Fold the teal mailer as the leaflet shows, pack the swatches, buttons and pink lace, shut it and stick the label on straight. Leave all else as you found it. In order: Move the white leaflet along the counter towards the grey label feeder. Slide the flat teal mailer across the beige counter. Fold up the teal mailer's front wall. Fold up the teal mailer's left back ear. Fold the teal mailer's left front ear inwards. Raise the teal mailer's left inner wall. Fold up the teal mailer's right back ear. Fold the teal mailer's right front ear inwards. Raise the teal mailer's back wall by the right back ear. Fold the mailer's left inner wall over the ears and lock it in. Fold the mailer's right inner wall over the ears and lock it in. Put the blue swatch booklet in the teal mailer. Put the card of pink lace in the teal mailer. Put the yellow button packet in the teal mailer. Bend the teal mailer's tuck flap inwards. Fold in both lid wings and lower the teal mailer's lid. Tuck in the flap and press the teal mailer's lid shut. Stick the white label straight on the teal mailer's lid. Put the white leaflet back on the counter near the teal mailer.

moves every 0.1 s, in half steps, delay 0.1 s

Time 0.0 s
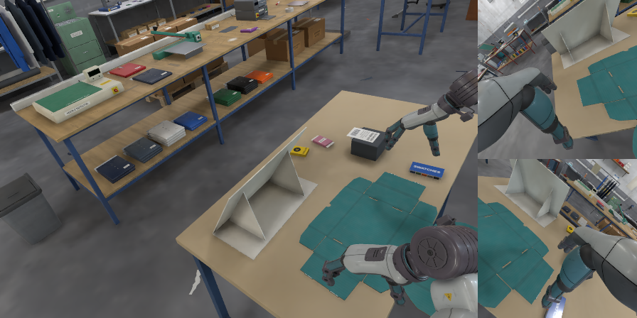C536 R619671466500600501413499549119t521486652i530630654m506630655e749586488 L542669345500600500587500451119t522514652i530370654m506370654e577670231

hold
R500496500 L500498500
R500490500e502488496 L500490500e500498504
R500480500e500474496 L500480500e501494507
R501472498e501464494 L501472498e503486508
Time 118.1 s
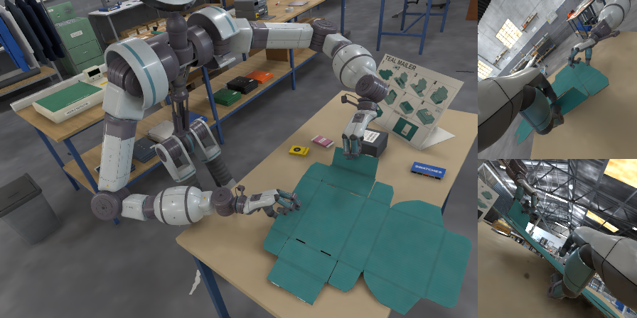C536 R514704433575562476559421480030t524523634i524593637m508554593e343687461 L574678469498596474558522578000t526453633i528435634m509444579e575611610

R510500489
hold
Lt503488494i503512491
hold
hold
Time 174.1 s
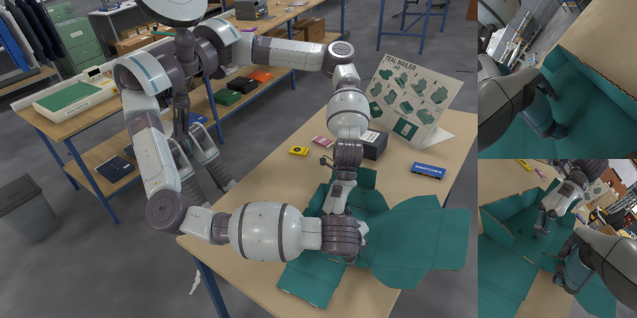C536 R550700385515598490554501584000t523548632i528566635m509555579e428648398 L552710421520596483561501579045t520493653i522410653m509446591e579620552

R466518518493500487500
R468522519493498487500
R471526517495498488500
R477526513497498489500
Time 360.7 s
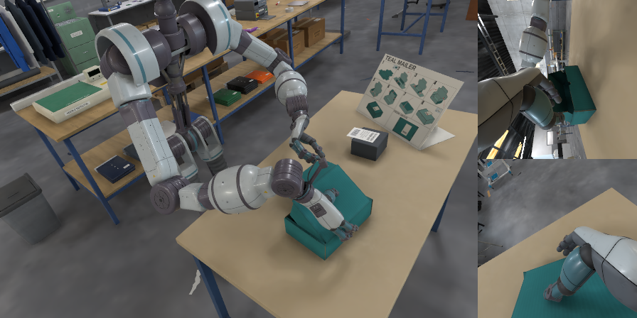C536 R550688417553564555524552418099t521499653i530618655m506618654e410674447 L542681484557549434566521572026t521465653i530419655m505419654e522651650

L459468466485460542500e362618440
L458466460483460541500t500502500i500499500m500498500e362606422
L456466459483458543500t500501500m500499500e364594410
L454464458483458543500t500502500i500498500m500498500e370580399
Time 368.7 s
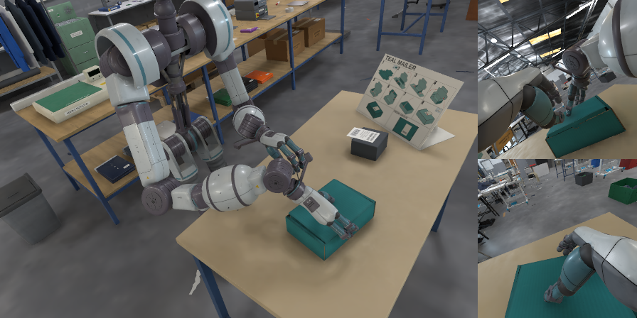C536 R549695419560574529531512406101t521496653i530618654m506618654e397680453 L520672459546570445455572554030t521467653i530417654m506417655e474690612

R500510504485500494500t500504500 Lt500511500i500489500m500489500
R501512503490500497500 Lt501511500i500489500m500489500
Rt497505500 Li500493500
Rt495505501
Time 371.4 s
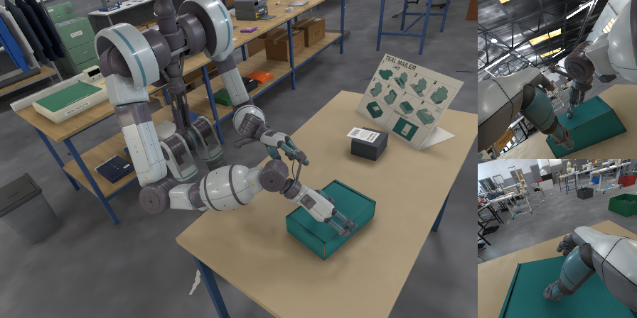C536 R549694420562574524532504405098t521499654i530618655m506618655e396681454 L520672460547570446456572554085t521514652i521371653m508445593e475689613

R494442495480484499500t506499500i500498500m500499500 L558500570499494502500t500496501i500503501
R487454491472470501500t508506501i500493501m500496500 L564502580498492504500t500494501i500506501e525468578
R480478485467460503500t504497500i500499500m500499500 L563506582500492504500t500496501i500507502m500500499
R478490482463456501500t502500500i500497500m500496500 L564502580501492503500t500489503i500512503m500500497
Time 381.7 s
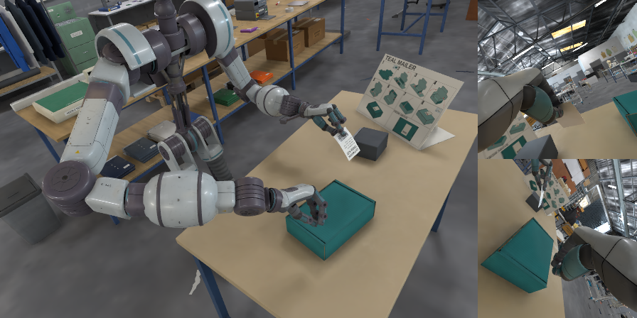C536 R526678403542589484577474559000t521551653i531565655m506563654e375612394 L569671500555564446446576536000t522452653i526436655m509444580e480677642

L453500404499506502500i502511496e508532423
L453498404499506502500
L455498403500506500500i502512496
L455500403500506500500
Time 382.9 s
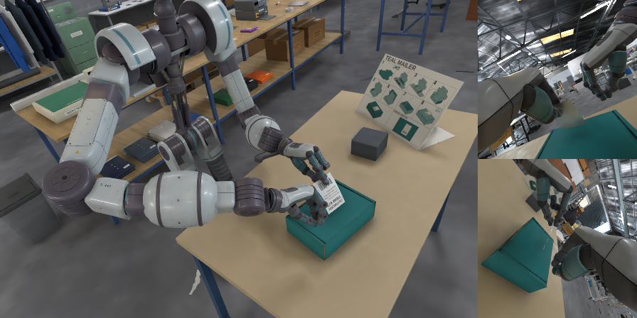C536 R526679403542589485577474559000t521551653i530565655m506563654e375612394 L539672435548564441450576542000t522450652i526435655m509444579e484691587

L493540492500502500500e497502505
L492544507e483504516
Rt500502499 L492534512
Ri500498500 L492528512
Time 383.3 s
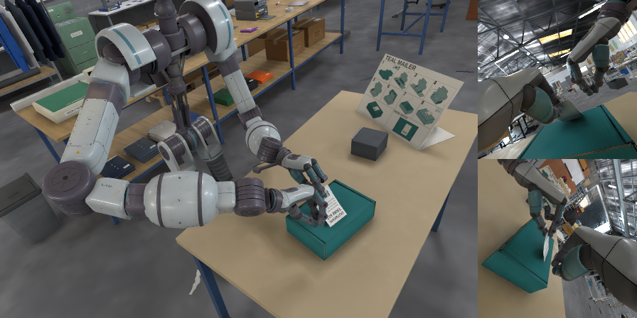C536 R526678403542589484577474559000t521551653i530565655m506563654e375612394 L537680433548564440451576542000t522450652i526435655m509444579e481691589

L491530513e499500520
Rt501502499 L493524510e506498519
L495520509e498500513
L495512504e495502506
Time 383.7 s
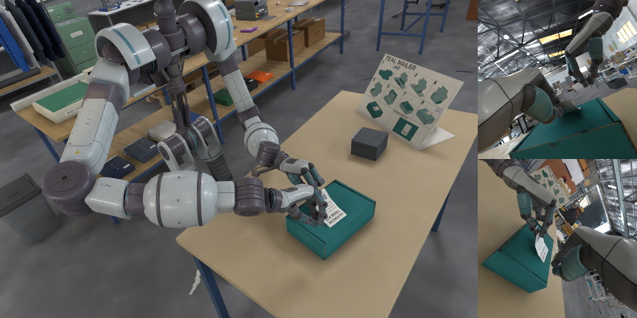C536 R526678403542589485577474559000t520551653i530565655m506563654e375612394 L535686435548564440451576542000t522450652i526435655m509444579e481691592

Ri500498499
L500500500
Ri500498499
L500502500
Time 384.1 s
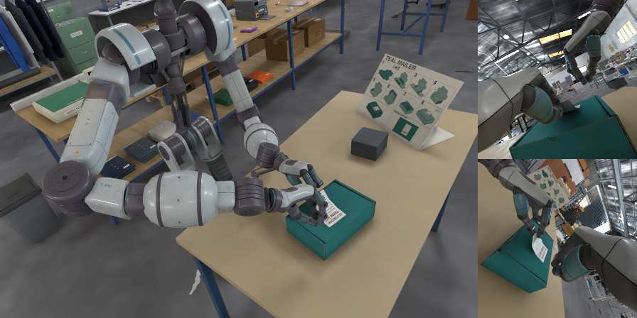C536 R526678403542589484577474559000t521550652i530565655m506563654e375612394 L535687436548564440451576542000t522450652i526435655m509444579e480691593

L501500494500496500500e501500489
L504500488500492500500e501500480
L505500487500490500500e503500477
L504500488500490500500e506500479
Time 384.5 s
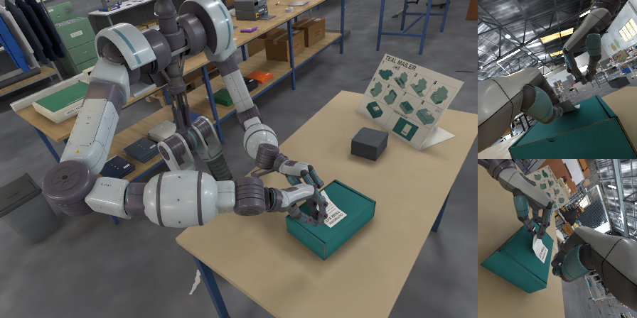C536 R526678403542589484577474559000t521551652i530565655m506563654e375612394 L535687435550564442449576540000t522450652i526435655m509444579e480691589

Le506500488
hold
hold
L500498500
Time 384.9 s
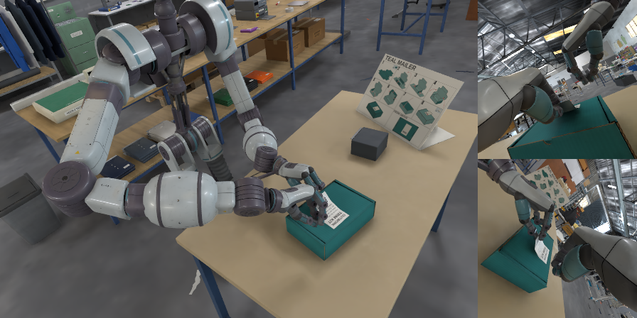C536 R526679403542589485577474559000t521551652i530565655m506563654e375612394 L536687434552564444448576539000t522450652i526435655m509444579e481691588

hold
hold
hold
L498500499t503491497i501511496
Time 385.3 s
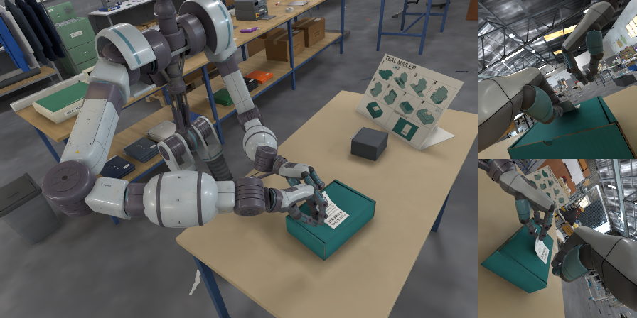C536 R526678403542589485577474559000t521551652i530565655m506563654e375612394 L536687433552564444448576539000t522450652i526435655m509444579e481691588

hold
hold
hold
R517508515
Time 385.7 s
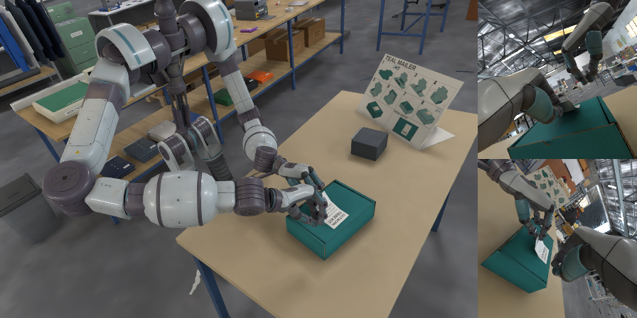C536 R526678403542589484577474559000t521551652i530565655m506563654e375612394 L535687433552564444448576539000t522450652i525435655m509444579e481691588

R535516533
R552522552 L503502499
R559522560e563512505
R551524553e555512506
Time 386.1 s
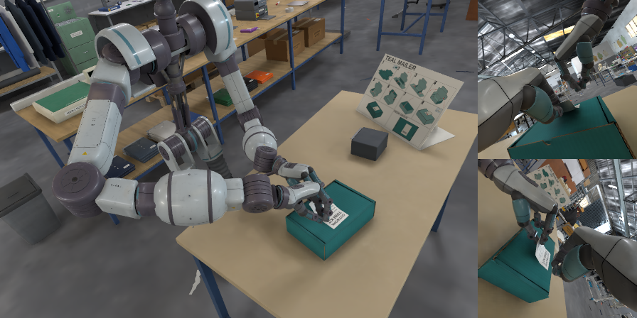C536 R533681410542589485577474559000t521550652i530565655m506563654e382615395 L535687433552564444448576539000t522450652i525435655m509444579e481691588

R536520539
R517526524 L497502501
R506520510
R501522503
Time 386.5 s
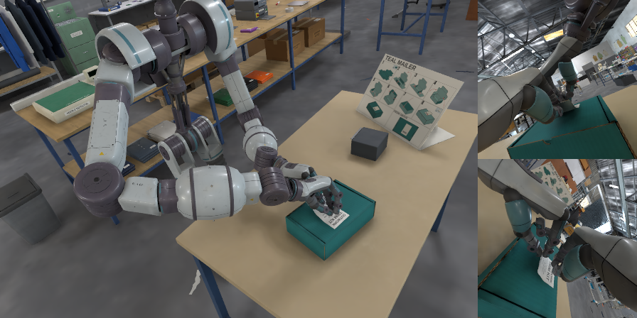C536 R541687419542589484577474559000t521551652i530565655m506563654e391619396 L536687433552564444448576539000t522450652i525435655m509444579e481691588

R501524503
R499524502i500497499
R497524501
R496526500
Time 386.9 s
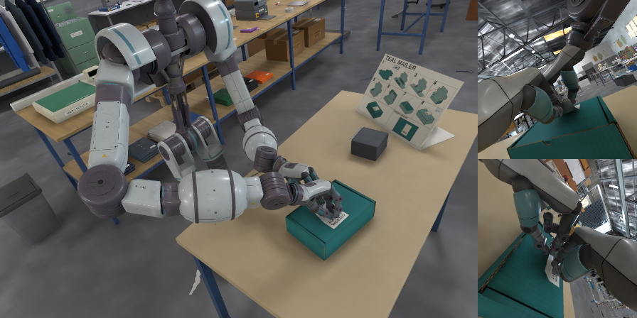C536 R542691419543589485577473559000t521550652i530565655m506563654e391621397 L536687433552564444448576539000t522451652i525435655m509444579e481691587

R496532500
R497532501t502512496i499491496m501496498
Rt504523492i499482493m501493496
Rt506529488i499478490m501491495
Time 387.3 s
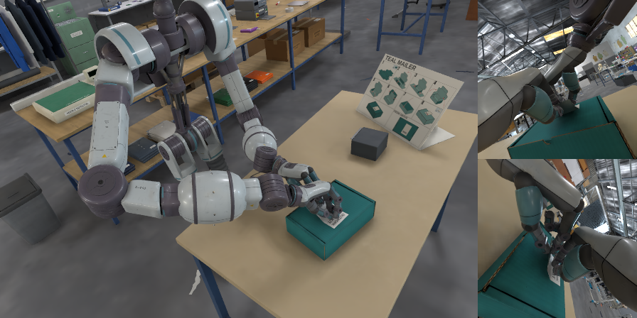C536 R541692419544589485576472558000t519553651i529565655m506563654e391621398 L535688434552564444448576539000t522451652i525435655m509444579e481691588

Rt505525489i499479491
R497530501t505523490i499481491m500492496 Lt502493498i501508497
Lt501498499i501503499
Rt505523490i496484492 Lt500501500i500499500
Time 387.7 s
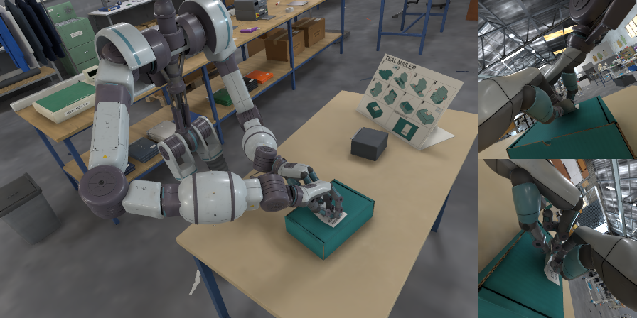C536 R542692419544588485576471558000t520556651i533562654m506563654e392622398 L535687434552564444448576539000t523451652i525435655m509444579e481691588

R498528495497500505500i500482492
Rt507522490 Lt500501500i500499500
Rt505519492i498484493m502493496 Lt500501500i500499500
Rt504514494i494488495m502494497 Lt500501500i500499500
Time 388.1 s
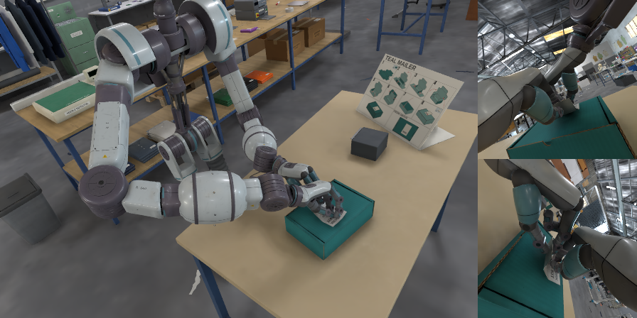C536 R543692419544588485577472558000t520558651i535562654m505563654e392621398 L535687434552564444448576539000t522452652i525433655m509444579e481691588

Rt504514494i495489495 Lt500501500i500499499
Rt503509496i498491496m500495498 Lt500502500
Rt505515493i499485493m500493496 Lt500504500i499497500
Rt505516493i499484493m500492496 Lt501504500
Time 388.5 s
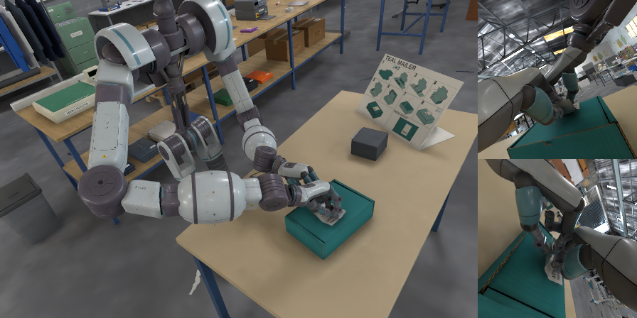C536 R541692420544589485577472558000t518558650i531564655m506564655e391622398 L535687434552564444448576539000t522454652i525433654m509444579e481691588

Rt506520491i498482492m501491495 Lt501504500i499497501
Rm502491495 Lt501503500i499495500m500500501
Rt504516493i494487494m502493496 Lt500506500i499491500m500502505
Rt503512494i493493496 Lt499507501i498489501m500501504
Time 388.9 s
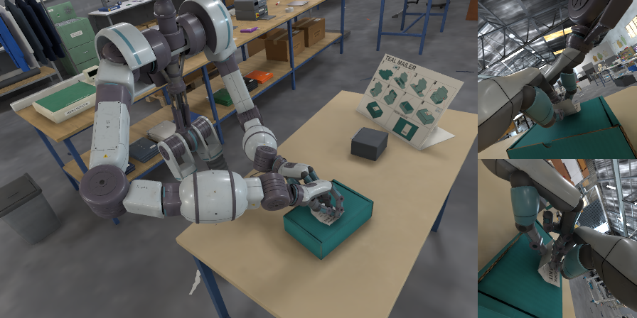C536 R543691420543589485577472558000t521562649i536557652m505563654e392621398 L535687434552564443448576539000t523458652i525431654m509444579e481691588

Rt504514494i495492496m501492496 Lt499507501i498488501m500501508
Rt506516493i498487494m501490495 Lt499507501i498485502m500499506
Rt506514493i499488494m501491495 L506496496i497484502m500500504e513496500
Rt503504498i499495498m500494498 L503496499i497483503m500500503e522494505
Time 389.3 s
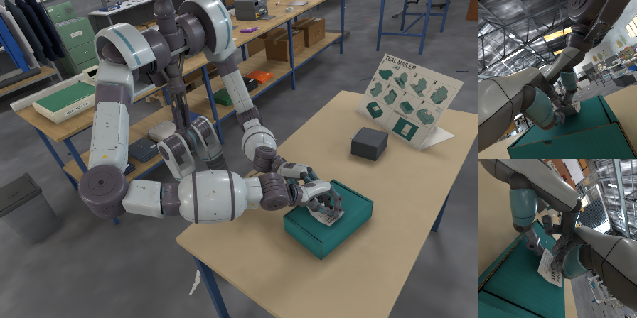C536 R541692420542590486577473558000t519563649i532559653m505565655e392621398 L535688434552564444448576539009t521466653i524429653m509446587e481691588

Rt501498500i498500500m500497499 L501496503t500501500i497484502m500500503e515496506
Rt501494501i499503502m500499500 L497496505t500499500i497484502e504500506
Rt500490502i501505503m500501500 L496496507m500500503e498500508
Rm500501501 L495496509t501498500i499491501e497500510
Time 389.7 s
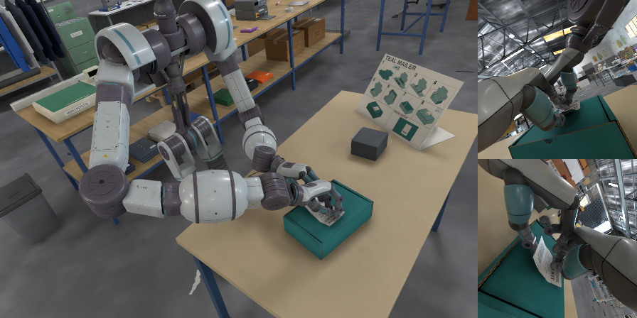C536 R541692420542590486577473557000t518561649i532558653m504564655e392621398 L533688435552564444448576539014t521468653i523421654m509445591e483691590

Rt500491502i502506503 L492496516t501494499i500501500m500500499
Ri502507502m499502501 L485496521t500498500i499498501m499500500
Rt499492501i503508502 L478494525
Rt499492501 L473492527i500499501m500500501
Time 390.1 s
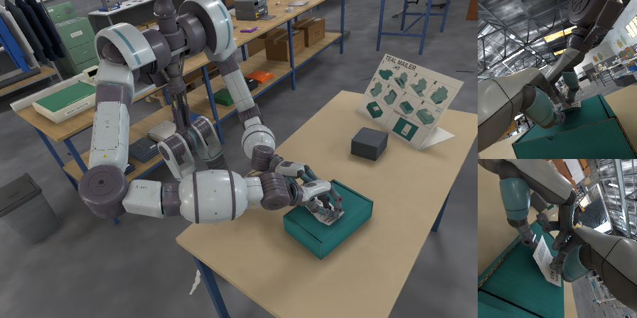C536 R541692420542590486577473558000t518558648i532558653m504563654e392621397 L532688437552564444448576538011t522463653i523420655m509445592e482691592

Rt499492501m499502501 L479494519i500501500
Ri503508502 L491498509
Rt500497501
Rt501504499i502505502m501498499
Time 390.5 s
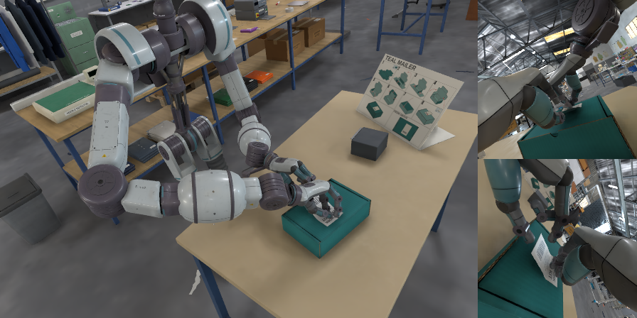C536 R541692420543589485577473558000t516551649i533558653m503566656e391621398 L528686441552564443448576538012t521465654i523419655m509446593e479691596

Rt502515495i502498499m502494497
R502532492t504525489i501491495m502490495
Rt503520491i500491496 L505504496
Rt501509496i497497498m502494497 L507506495
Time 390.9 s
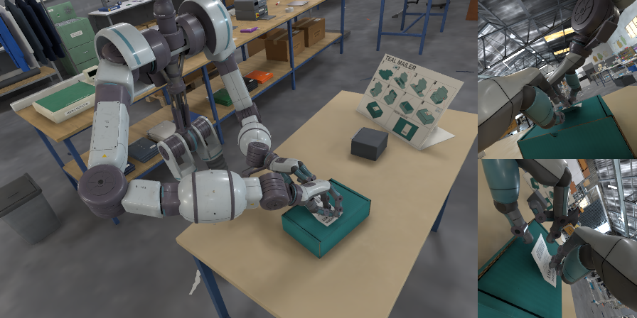C536 R542691421543589486577472558000t518561646i536556652m503565655e392621398 L529686441552564444448576538012t521465654i523419655m509446593e479691595

Rt498497501i498503501m502497498
Rt497489504i499507503m502500500
Rt496485505i500508503m501501500
hold
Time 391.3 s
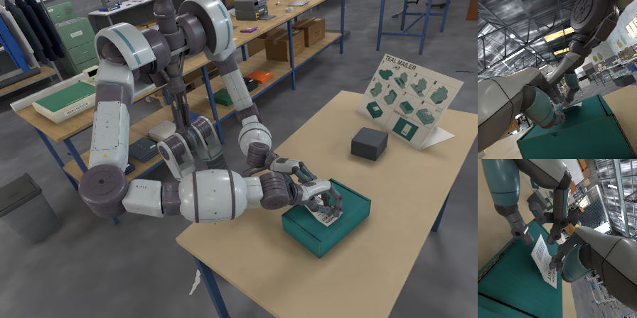C536 R541692421543589486577473558000t520564644i534558653m504564654e392621398 L529687441552564443448576538012t521465654i523419655m509446593e480691595

L505504496
Ri502507502 L504504500502502501500t500499500i500501500
Rm500501501 L509500509504510500500
Ri503508502 L514498521507522499500t500498500i500502500
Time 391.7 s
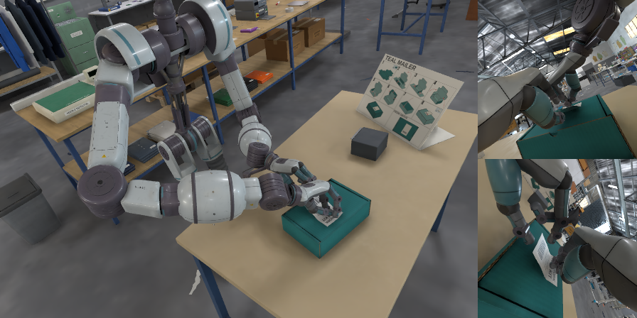C536 R541692420543589486577473558000t519561645i533558654m505564654e391621398 L529687441552564443448576539012t521464654i523419655m509446593e480691596

L518494534511536497500e586466578
R502528496 L522492545515546497500t500497500i501503500e604450591
R496518500 L522490549515550497500t500497499i501504499e623430593
R491508504 L521488547515550497500t500499500i500502500e639408587
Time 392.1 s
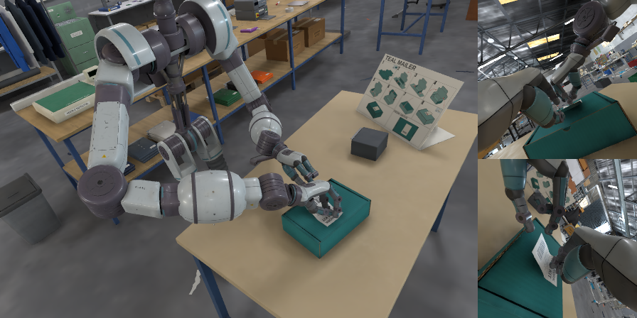C536 R541692420543589485577473558000t519561645i534558654m504564655e391621397 L531685448539568438461573556009t522462654i523421655m509446593e497684610

R487498511 L518488543515550497500t500497500i500503500e645392572
R486490515 L518488539513548496500t500497499i500503499e644380556
R484486514 L517492536513544497500t500499500i500501500e640368538
R487490511 L519496521510536498500t499497500i500502500e612386515
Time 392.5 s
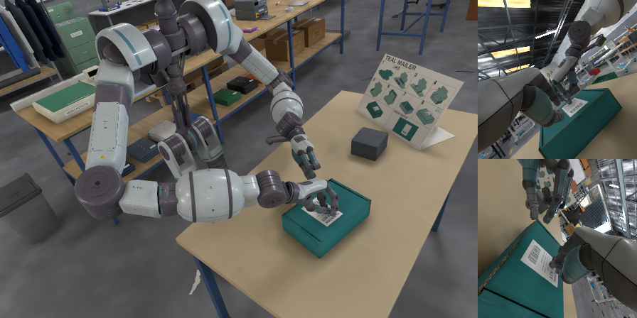C536 R538690422542589484577474558000t519561645i534559654m504564655e388620397 L535682458517574436491566574002t522458653i524426654m509445593e533656627

R490500511t496489503 L521502504507526499500t500498500i500502500e579414496
R493508510 L518508496504520500500t499500500i500501500e565432484
R495506506 L517504493504520500500t500500499e565430479
R494506508 L517506493505520498500t500496499i500504499m500500499
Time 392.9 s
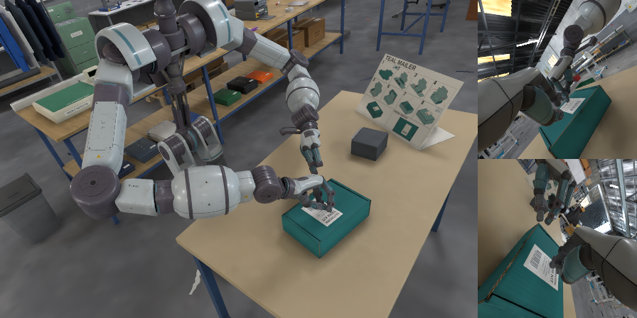C536 R537689424542589484577474558000t519560645i534559654m504564655e387620397 L538682459508577436505564577000t521457653i524427655m509445593e545644626

R494500508i502507502 L515502492504518497500t500500501i500501500m500500501
R493504510 L516506495504518497500t500501501m500501500
R495510506 L515508492504518500500t500497499i500504499m500500499
R496510503 L518504491504518500500t500498500i500501500m499500500
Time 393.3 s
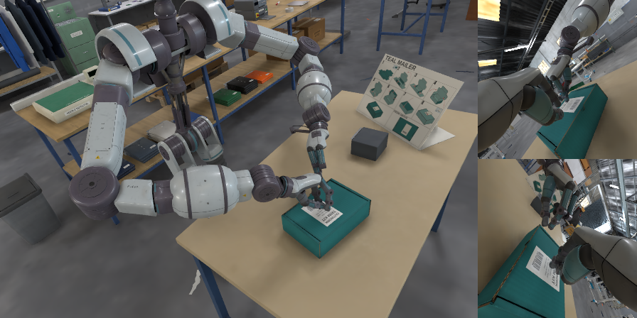C536 R535689426542589484577474558000t519560645i534559654m504564655e386621397 L541682457501578438517561577000t521457653i524429655m509446593e557629620

R497510501 L516504490504518497500t500497499i500502499m500500499
R497510501 L517504493504516497500t501494499i501504499m500500497
R499510502t497490504 L515504492505516498500t500501501i500497501m500500501
R499510502 L515504492505518498500t500499500i500501500m500500501
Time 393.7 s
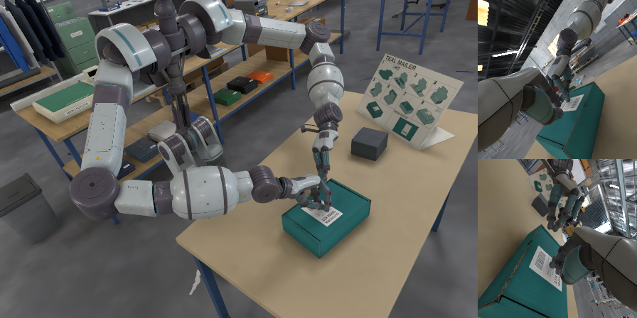C536 R535690426542589484577474558000t519560645i534559654m504564655e385621397 L545683456495579439528560575000t522453652i525432654m508446591e567612611

R500510500 L516504490504518497500t499503501i499497501m500500502e521450455
R498512499 L522506489504522497500t500498501i500502501e518454447
R497516501 L532506482506532496500t500497501i500502501e521444421
R497516501 L536508478507536495500t500495500i501505500e517446410
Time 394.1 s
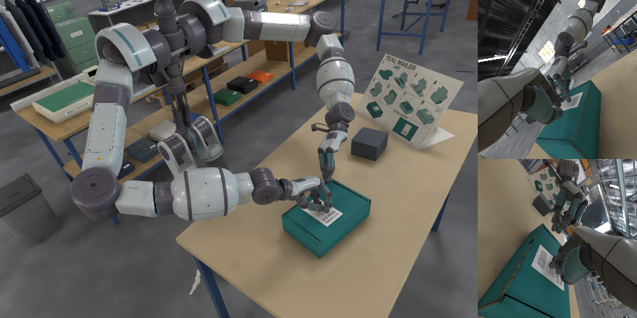C536 R535692426542589484577474558000t519560645i534559654m504564655e386622398 L548683454488581442539557572000t521453653i524430655m508446593e572601601

R497510501 L530516482507530495500t500496499i501504499e510468424
R497500505 L517524489506518496500t500492497i501509497m500500498
R494488512i502507502 L507530495503508499500t500491497i501509497m500501496
R487482520 L503530499t500495499i500504499
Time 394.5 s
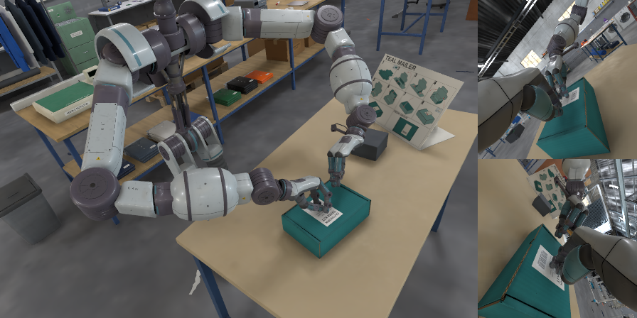C536 R535692426542589485577474558000t519560645i534559654m504564655e385622398 L554687451479583449556553564000t521450653i525434655m508446592e574594586

R480484526 L500530500i501504499m500500496
R476494528 L498526499t501496499i501504499m500500496
R479504523 L498516499t501497499i501504499m500499497
R487514516 Lt501496498i501507498m500499499
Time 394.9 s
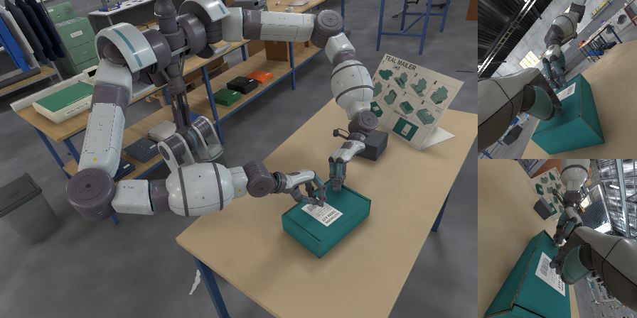C536 R531689432542589484577474558000t519560645i534559654m504564655e381623398 L555691451478583449557553563000t521448653i525432656m508446587e574597583

R495522506 Lt502492497i502512496m500499499
R500526500 L496512498502500501500t502491496i502513495m500500497
R501524498e504502500 Lm500500496
R498522499 Lt502493497i502512496
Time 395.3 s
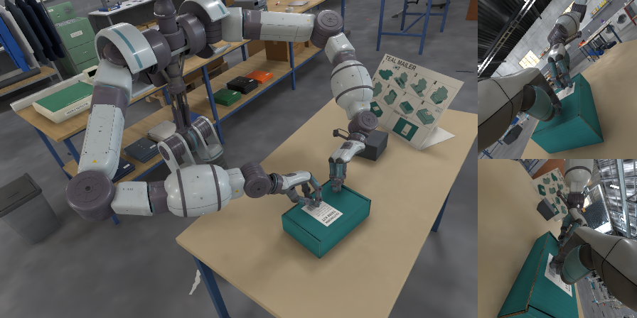C536 R529692434542589484577474558000t519560645i534559654m504564655e380625399 L555692451479584449556553563000t520446652i525433656m508445584e574597583

Lt502498499i502505499m501500496
L499510497t502500499i501504499m500499498
R501522498 Lt502496498i502508497m500499500
Lt503494497i502511496m500500501
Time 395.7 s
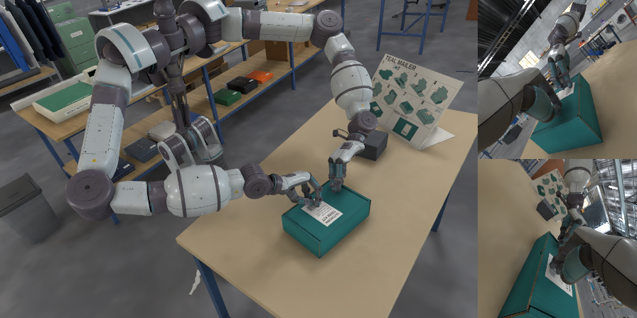C536 R529692434543589485577473558000t519559645i533559654m504564655e380624399 L555692451479584450557553563000t519447651i526432656m509445580e574597583

R501520498499500506500t498493502i503509503m500501500 L499510497m500500499
R502514496503498513500t498490503i503510503m499504501 L500512496t502495498
R502508496505496521500t497485504i503514504m499508501 L500514496i500509497
R504502497510494525500t497482504i503517504m499511502 Li501509497
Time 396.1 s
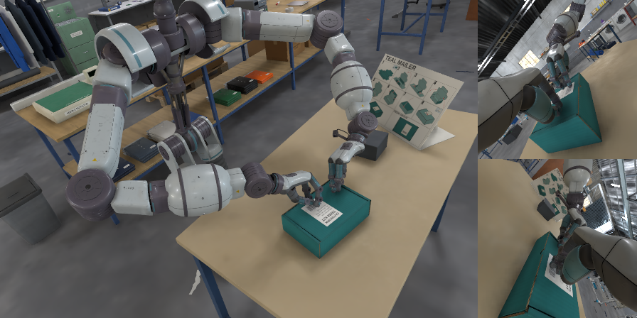C536 R529692434538592487578476558000t518558645i534560654m504566655e384621397 L555693451478584450556553563000t519445650i528433655m509445579e574598583

R505496498510494525500t500487504i501514503m501506500 Lt502497499
R505492498508496524500t502491502i499511499m501505499 Li501509497
R505490496507498522500t502496502i498508499m502502499 Lt501498499
R502494496506498519500t502495501i499510500m501505499 Lt501499499i500508497
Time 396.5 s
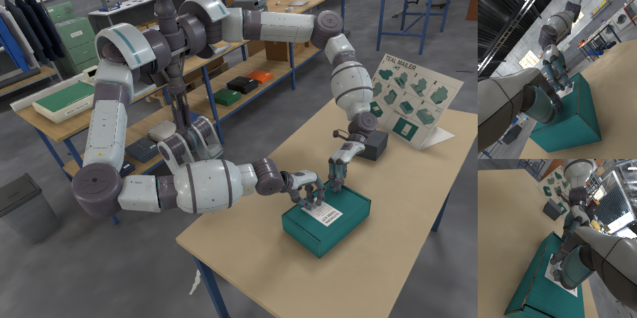C536 R529691434521598494579487560014t517540650i534574657m504575655e392617396 L555693451478584450556553563000t520444649i529433656m509445579e574598583

R501500498505498516500t502498502i499503500m501502500
R503502499505500516500t502496502i498503499m500504500 Lt501499499
R502504496505500516500m500503500 Li500507498
R503504499506498514500t501495501i498505499m500505500 Lt501499499i500506498
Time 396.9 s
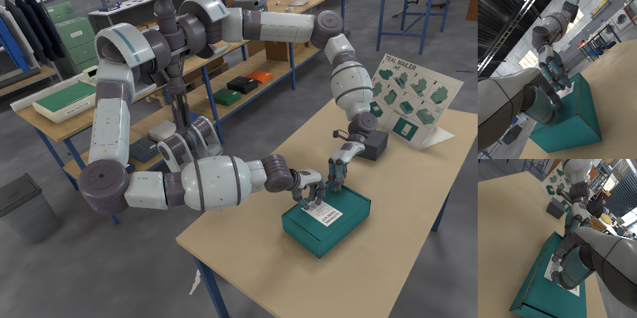C536 R528691434510599498580493560022t519536652i532579656m505579655e396615396 L555693451478584450557553563000t519445648i529434655m509445579e574598583

R501510498503498511500t501497500
R501518498502500505500
R505522491t501500500i499500499 Lt501499499
R515516480e517500502
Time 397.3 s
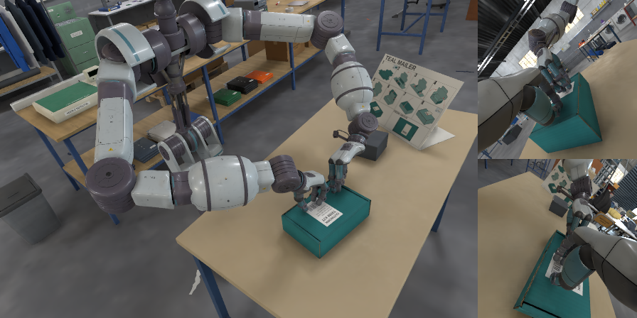C536 R528693434502600501580497560031t520532653i530584655m505583655e400616396 L555693451478584450557553563000t520445648i529434655m509445579e574598583

R523516469m501501500
R529514461t497500501
R530514459500500500500t495500501 L501508498
R530514459t494499501m500501500 Li501505498
